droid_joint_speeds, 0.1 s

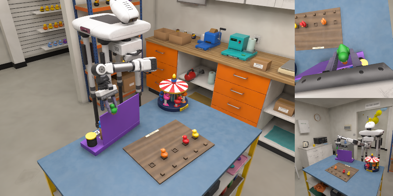R joints 17 111 84 79 -87 -103 -96, 620 -480 1147, 38 2 -93, 5 -100 0, 36. Torso joints 671. Base. Camera 1500 -1070 1846, -61 60 -52, 70 72 0

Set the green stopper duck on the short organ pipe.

[-0.10, 0.02, -0.15, 0.84, -0.19, -0.12, -0.88, 0.73, 0.007, 0.000, 0.000, 0.00]
